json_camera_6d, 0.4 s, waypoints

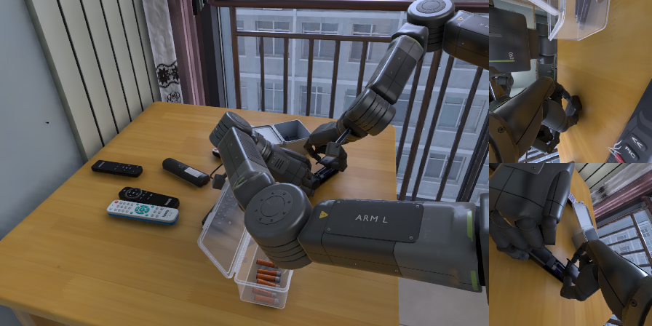R 200 3 920, 21 68 70, -71 -39 59, 20, tips 17 22 107, 17 69 109, 6 45 65, -10 42 57, -21 41 52. L 134 58 878, 51 34 79, -69 -39 61, 17, tips 12 -25 124, 14 -69 125, 7 -45 62, -10 -43 56, -22 -42 51. Base. Camera 573, -5 -82 -58
{"right": {"position": [0.200, 0.003, 0.920], "rotation": [-0.674, 0.622, -0.398, -0.709, -0.391, 0.587], "gripper": 0.020, "thumb": [0.017, 0.022, 0.107], "index": [0.017, 0.069, 0.109], "middle": [0.006, 0.045, 0.065], "ring": [-0.010, 0.042, 0.057], "little": [-0.021, 0.041, 0.052]}, "left": {"position": [0.134, 0.058, 0.878], "rotation": [-0.516, 0.856, -0.040, -0.690, -0.388, 0.611], "gripper": 0.017, "thumb": [0.012, -0.025, 0.124], "index": [0.014, -0.069, 0.125], "middle": [0.007, -0.045, 0.062], "ring": [-0.010, -0.043, 0.056], "little": [-0.022, -0.042, 0.051]}, "base": [0.000, 0.000, 0.000]}

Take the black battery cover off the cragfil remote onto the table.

{"right": {"position": [0.239, -0.011, 0.957], "rotation": [-0.674, 0.623, -0.398, -0.709, -0.391, 0.587], "gripper": 0.004, "thumb": [0.017, 0.027, 0.105], "index": [0.018, 0.063, 0.106], "middle": [0.006, 0.045, 0.064], "ring": [-0.010, 0.042, 0.057], "little": [-0.021, 0.041, 0.052]}, "left": {"position": [0.135, 0.063, 0.881], "rotation": [-0.522, 0.852, -0.044, -0.690, -0.391, 0.609], "gripper": 0.001, "thumb": [0.020, -0.065, 0.107], "index": [0.022, -0.030, 0.107], "middle": [0.007, -0.044, 0.063], "ring": [-0.010, -0.043, 0.055], "little": [-0.022, -0.042, 0.051]}, "base": [0.000, 0.000, 0.000]}
